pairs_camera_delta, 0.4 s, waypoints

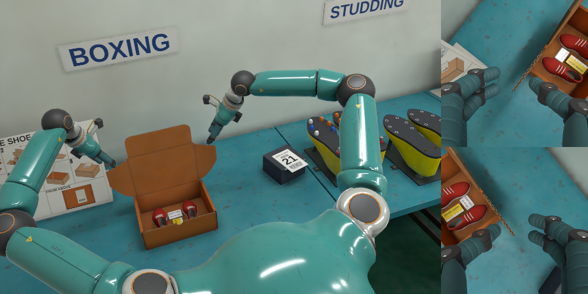R -26 -39 1228, -39 60 70, 28 -65 71, 33, tips 0 -26 145, 12 25 147, -12 25 147. L -347 42 1153, 27 44 86, 81 39 -45, 34, tips 0 26 145, 12 -25 147, -12 -25 146. Base. Camera 949, -6 -80 -59

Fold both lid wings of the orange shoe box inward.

R: position x=-15 y=+42 z=+22 rotation rx=-0.4 ry=+1.1 rz=+0.7 grip=-5 thumb thumb_x=+0 thumb_y=+4 thumb_z=+0 index index_x=+0 index_y=-5 index_z=+0 middle middle_x=+0 middle_y=-4 middle_z=+0 | L: position x=+20 y=+33 z=+31 rotation rx=-0.3 ry=-0.7 rz=-1.4 grip=-5 thumb thumb_x=+0 thumb_y=-4 thumb_z=+0 index index_x=+0 index_y=+5 index_z=-1 middle middle_x=+0 middle_y=+3 middle_z=+0 | base forward=+0 left=+0 turn_left=+0.0
